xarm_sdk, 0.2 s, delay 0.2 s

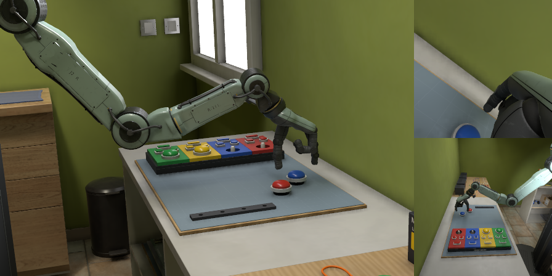R 766 126 75, 0 0 -100, 94 33 0, 58, tips 20 4 149, 20 109 150, 8 52 89, -13 48 80. Base. Camera 678 -1611 572, -9 97 -24, 100 8 -5
arm.set_servo_cartesian([766.5, 125.9, 75.4, -179.8, -0.2, 109.3])
arm.set_gripper_position(426)
arm.move_thumb(19.8, 3.6, 148.8)
arm.move_index(19.6, 108.5, 150.4)
arm.move_middle(8.1, 52.3, 89.5)
arm.move_ring(-13.4, 48.4, 79.6)
base.move(0.0, 0.0, 0.0)

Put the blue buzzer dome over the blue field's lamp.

arm.set_servo_cartesian([766.3, 126.0, 68.5, -180.0, -0.1, 109.3])
arm.set_gripper_position(396)
arm.move_thumb(19.8, 7.6, 148.8)
arm.move_index(19.6, 106.5, 150.4)
arm.move_middle(8.1, 52.3, 89.6)
arm.move_ring(-13.4, 48.4, 79.7)
